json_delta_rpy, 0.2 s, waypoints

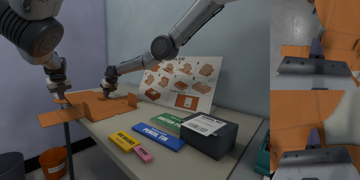R 665 -88 26, 47 9 -88, -4 -99 -12, 0. L 662 174 64, 37 -12 -92, -4 -99 11, 0. Base. Camera -85 368 260, 70 -67 -23, -69 -72 1

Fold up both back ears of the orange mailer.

{"right": {"position": {"x": -1.1, "y": -0.5, "z": -2.9}, "rotation": {"roll": 0.1, "pitch": 0.0, "yaw": 0.0}, "grip": 0.01}, "left": {"position": {"x": -1.7, "y": -36.3, "z": 4.0}, "rotation": {"roll": -1.4, "pitch": 0.3, "yaw": 0.0}}, "base": {"forward": 0.1, "left": 0.0, "turn_left": 0.0}}
